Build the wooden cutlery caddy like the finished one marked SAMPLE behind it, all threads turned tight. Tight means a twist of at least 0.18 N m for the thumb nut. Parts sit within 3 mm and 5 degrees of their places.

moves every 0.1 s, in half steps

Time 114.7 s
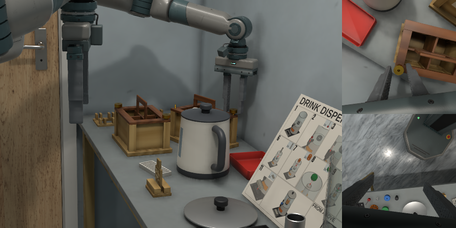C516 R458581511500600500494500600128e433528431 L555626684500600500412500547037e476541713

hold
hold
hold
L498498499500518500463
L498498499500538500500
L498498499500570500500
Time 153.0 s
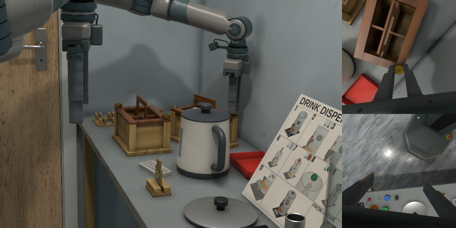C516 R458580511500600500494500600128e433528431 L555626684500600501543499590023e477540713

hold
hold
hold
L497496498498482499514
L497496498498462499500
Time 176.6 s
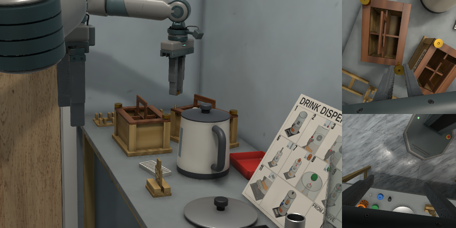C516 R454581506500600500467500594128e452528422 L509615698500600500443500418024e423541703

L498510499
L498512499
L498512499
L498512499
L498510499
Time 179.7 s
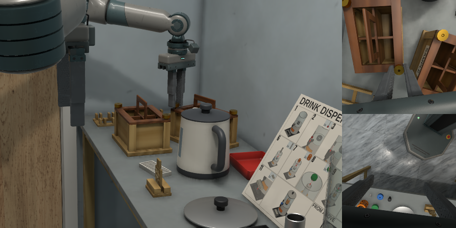C516 R454580506500600500467500594128e452528422 L509626698500600500424500435024e424545701

L498498499500624500500
L498498499500630500500
L498498499500632500500e507492497
L498498499500632500500
L498498499500634500500
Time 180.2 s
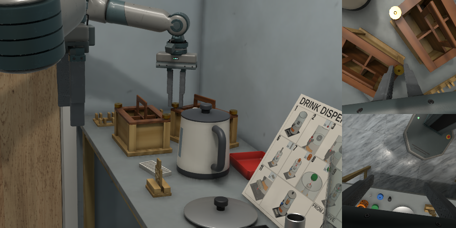C516 R454580506500600500467500594128e452528422 L509626698500600500403500525024e424544702

L498498499500634500500
L500498497500634500500
L500498497500632500500
L500498497501632498500e506494499
L500498497501634498500
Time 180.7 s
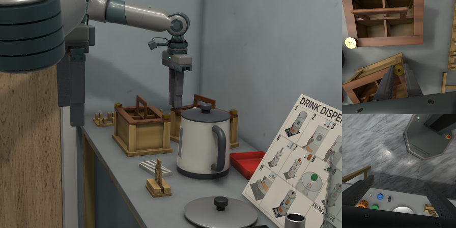C516 R454581506500600500467500594128e452528422 L508626698500600500466500594024e424543702

L500498497500634500500
L500498497500634500500
L500498497500632500500
L500498497500634500500
L500498497500634500500e508494496
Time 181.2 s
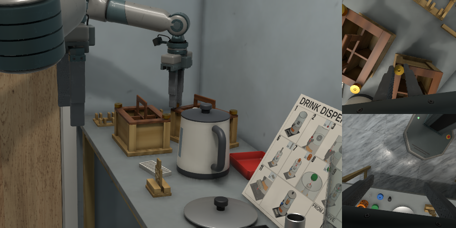C516 R454580506500600500467500594128e452528422 L509626698500600500559500580024e425543702

L500498497500634500500
L500498497500632500500
L498498496500632500500
L498498496498634499500
L498498496500634500500
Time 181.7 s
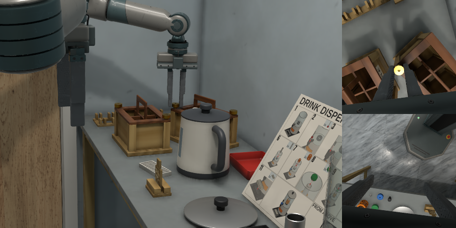C516 R454581506500600500467500594128e452528422 L509626698500600500600500496024e425542702

L498498496500634500500e508498496
L498498496500632500500
L498498496500632500500
L498498496500626500500
L498498496500590500500
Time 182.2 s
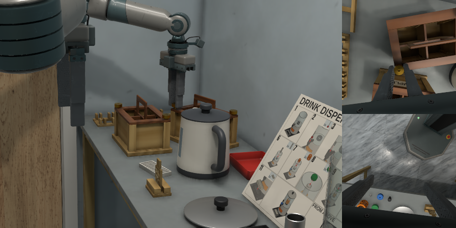C516 R454581506500600500467500594128e452528422 L509626698500600500555500416024e425541702

L498498496500548500500
hold
L498498496500504500500
hold
hold
hold
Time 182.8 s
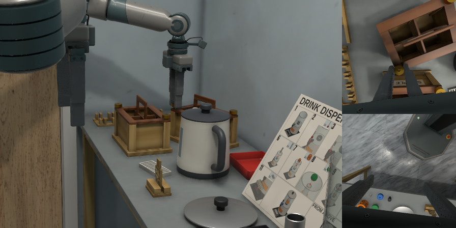C516 R454580506500600500467500594128e452528422 L509626698500600500543500410024e425541702

L498498496500482500513e508498496
L498498496500460500500
L498498499500424500500
L497496500500396500500
L497496500500376500500
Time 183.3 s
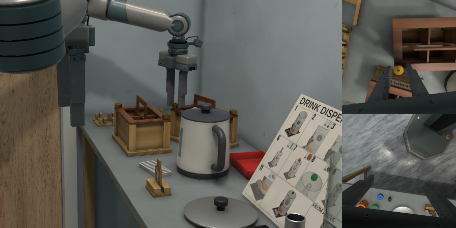C516 R454581506500600500467500594128e452528422 L509626698499600500578500437037e425541702

L498498499500368500500e502502497
L498498499500366500500
L498496499500366500500
L498496499500368500500
L497496498500368500500
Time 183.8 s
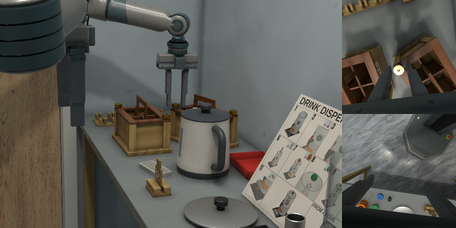C516 R454581506500600500467500594128e452528422 L509626698500600499596500529037e425542702

L497498498500368500500e504500498
L497496498500366500500
L498496499500366500500
L500496497500366500500
L500498497500368500500
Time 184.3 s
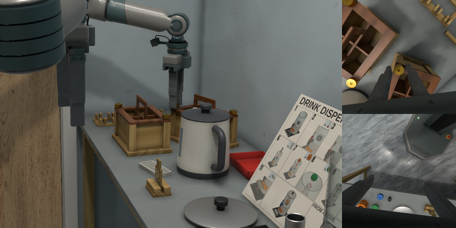C516 R454580506500600500467500594128e452528422 L509626698501600500529500596037e424542702

L498498496500368500500
L497498498500368500500
L497496500500366500500e505502496
L497496500500366500500
L498496499500366500500
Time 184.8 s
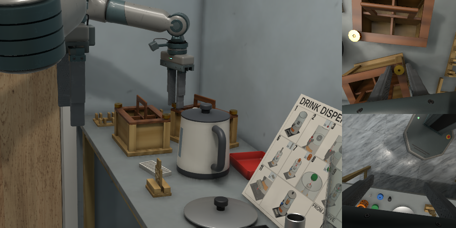C516 R454580506500600500467500594128e452528422 L509626698501600500437500578037e424543702

L497496498500368500500
L497498498500368500500
L497498498500368500500e506504495
L498498499500366500500
L498496499500366500500
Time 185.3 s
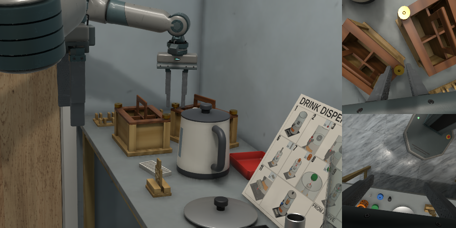C516 R454580506500600500467500594128e452528422 L509626698500600500400500491037e424544701

L498496499500366500500
L497498498500368500500
L498496499501374498500e505504496
L497498498500410500500
hold
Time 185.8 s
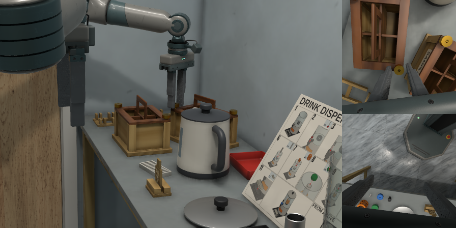C516 R454581506500600500467500594128e452528422 L509626698499600500441500419037e424545701

hold
hold
L500496497501500498500
hold
hold
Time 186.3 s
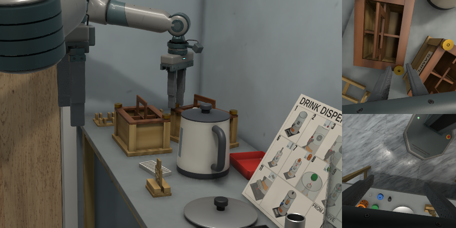C516 R454580506500600500467500594128e452528422 L509626698500600500444500417037e424545701

hold
L497498498500518500463
L497498498500540500500
L497498498500574500500
L498498499500602500500
L498498499500622500500
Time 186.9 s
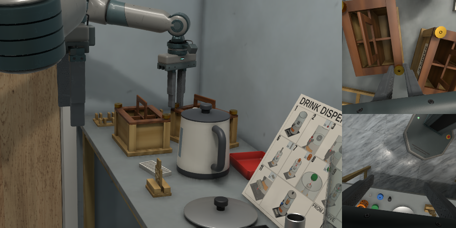C516 R454580506500600500467500594128e452528422 L509626698500600500419500442025e424545701

L498498499500630500500e507494497
L498498499500634500500
L498498499500634500500
L498498499500634500500
L498498499500632500500
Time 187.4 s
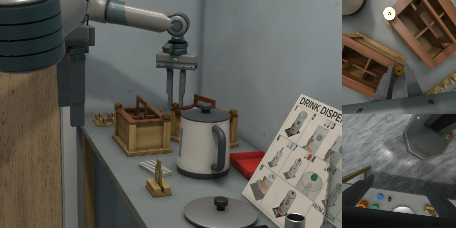C516 R454581506500600500467500594128e452528422 L508626698500600500406500534025e424544702

L500498500500632500500e507494497
L500498500500632500500
L500498500500634500500
L501498498501634498500
L501498498501634498500
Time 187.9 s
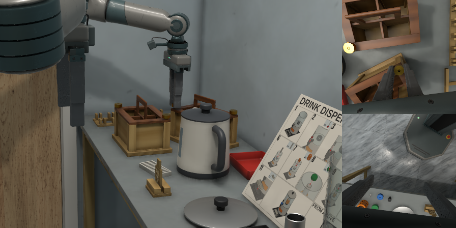C516 R454580506500600500467500594128e452528422 L508626698500600500475500597025e424543702

L500498497501632498500
L500498497500632500500e508494496
L500498497500634500500
L500498497500634500500
L501498496500634500500
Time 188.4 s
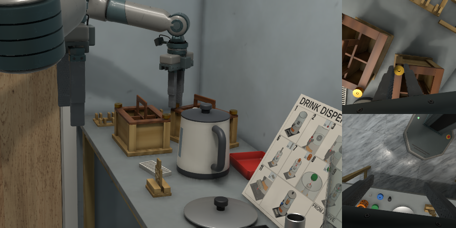C516 R454580506500600500467500594128e452528422 L508626698500600500567500575025e425542702

L501498496498632499500
L501498496498634499500
L498498496498634499500e507496497
L498498496500634500500
L498498496500632500500
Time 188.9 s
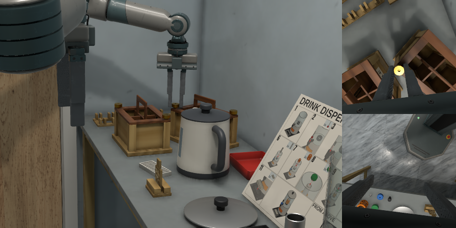C516 R454581506500600500467500594128e452528422 L509626698500600500599500486025e425541702

L498498496500632500500
L498498496500634500500
L498498496500626500500e508496496
L498498496500590500500
L498498496500548500500
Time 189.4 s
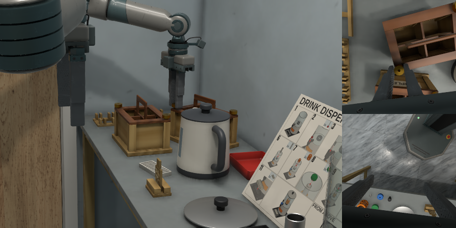C516 R454580506500600500467500594128e452528422 L509626698500600500550500413025e425541702

hold
hold
hold
L497498498500482500512
L497498498500460500500
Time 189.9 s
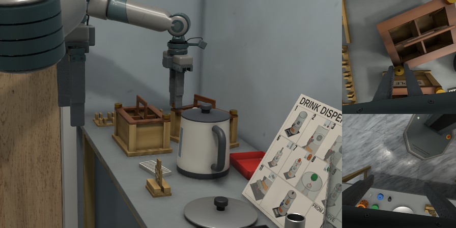C516 R454581506500600500467500594128e452528422 L509626698500600500545500411025e425540702

L497498498500424500500
L497496498500396500500
L498498499500376500500
L497498498500368500500e505504496
L498498499500366500500
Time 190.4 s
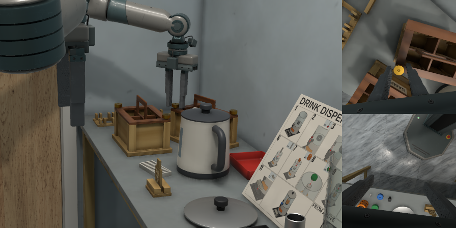C516 R454580506500600500467500594128e452528422 L509627698499600500593500463037e425542702

L498496499500366500500
L498496499500368500500
L500496497500368500500e502502497
L498496496500368500500
L498496499500366500500
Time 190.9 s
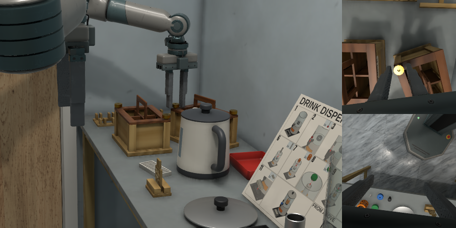C516 R454581506500600500467500594128e452528422 L509626698500600499583500556037e425542702

L498498499500366500500
L498498499500366500500
L497498498500368500500e505504496
L497498498500368500500
L498496499500368500500
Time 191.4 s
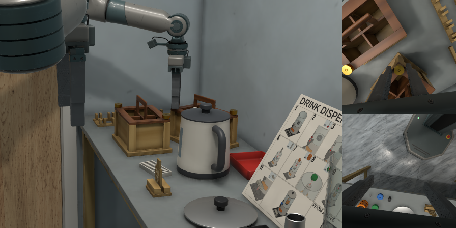C516 R454580506500600500467500594128e452528422 L509627698501600500500500600037e424543702

L498496499500366500500
L498496499500366500500
L497498498500366500500e508502496
L497498498500368500500
L497496498500368500500
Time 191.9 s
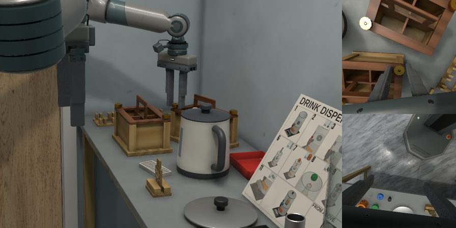C516 R454581506500600500467500594128e452528422 L509627698500600500423500563037e424544702

L497496498500368500500
L497498498500366500500
L498498499500366500500
L498496499500366500500e506504495
L498496499500368500500
